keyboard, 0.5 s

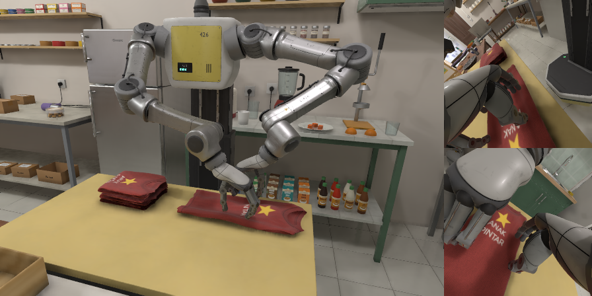R 54 424 727, 0 100 0, 95 0 -32, 57, tips 13 14 134, 25 88 136, 6 87 136, -11 88 132. L 93 424 840, 0 100 0, 95 0 -32, 58, tips 13 -14 134, 24 -88 136, 7 -88 136, -11 -88 132. Base. Camera 472, 1 31 95, 100 -2 0

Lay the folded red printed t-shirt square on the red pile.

R> a2 w1 L> a2 f1 x1
